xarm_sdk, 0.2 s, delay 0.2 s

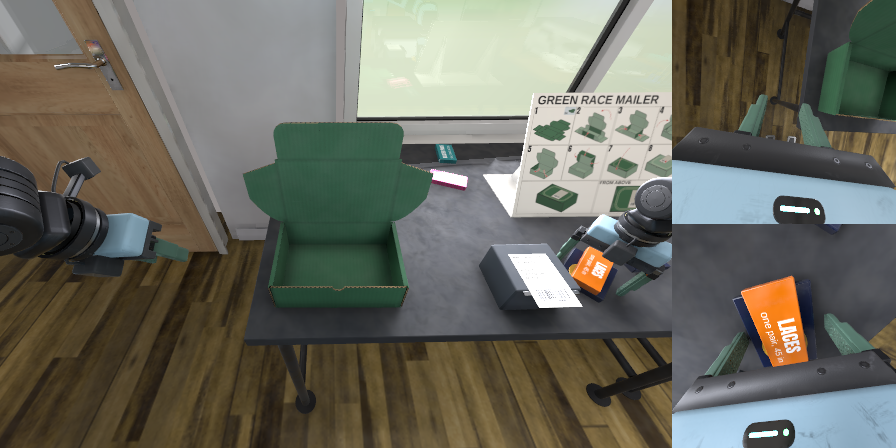R 535 -550 15, 0 0 -100, -75 -67 0, 106. L 466 273 164, 42 -17 -89, -7 -99 16, 45. Base. Head 0 46. Camera 203 0 507, 69 0 -72, 0 -100 0
right.set_servo_cartesian([534.8, -550.0, 15.5, 179.7, 0.1, -48.2])
right.set_gripper_position(821)
left.set_servo_cartesian([466.2, 273.0, 164.1, 169.9, -25.4, 0.6])
left.set_gripper_position(351)
base.move(0.0, 0.0, 0.0)
head.move(0.0, 46.0)

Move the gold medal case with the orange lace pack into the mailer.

right.set_servo_cartesian([534.6, -550.0, 16.2, 179.7, 0.0, -48.3])
right.set_gripper_position(487)
left.set_servo_cartesian([466.1, 273.2, 164.1, 169.9, -25.5, 0.6])
base.move(0.0, 0.1, 0.0)
head.move(0.1, 45.9)
